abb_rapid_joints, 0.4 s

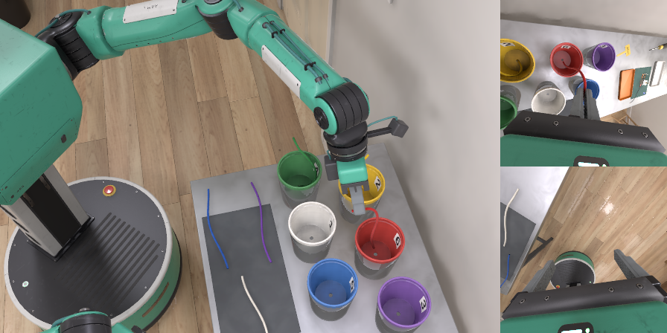R joints 91 41 -72 87 -90 109 -133, 644 -257 994, 0 0 -100, 0 -100 0, 110. L joints 112 25 -107 52 113 -71 60, 837 212 1062, 37 -23 -90, 49 -77 40, 4. Torso joints 508. Camera 1005 -273 1996, -35 41 -84, 83 56 -7
T_ROB_R: MoveAbsJ [91.5,40.9,-71.6,87.4,-89.9,109.3,-133.3], vmax, fine, tool0;
T_ROB_R: g_MoveTo 110.0;
T_ROB_L: MoveAbsJ [112.1,25.1,-106.6,52.4,112.8,-70.8,60.1], vmax, fine, tool0;
T_ROB_L: g_MoveTo 3.7;
Set_torso [508.2];

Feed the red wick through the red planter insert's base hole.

T_ROB_L: MoveAbsJ [111.2,25.4,-106.5,53.0,112.2,-69.8,60.3], vmax, fine, tool0;
T_ROB_L: g_MoveTo 0.0;
